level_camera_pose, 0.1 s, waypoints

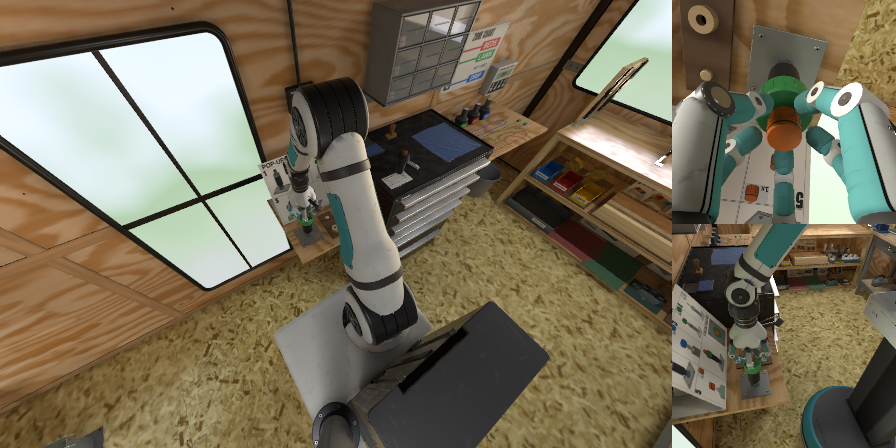R -127 746 580, 0 100 0, -98 0 18, 39, tips 0 -27 147, 26 -9 146, 16 22 147, -17 23 146, -26 -9 146. Camera 912, 0 82 57, 100 0 0
R468687395500600500402500518039t500500500i500500500m500500500r500500500l500500500

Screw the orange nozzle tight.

R468687395500600500401500517040i501500500l499500500
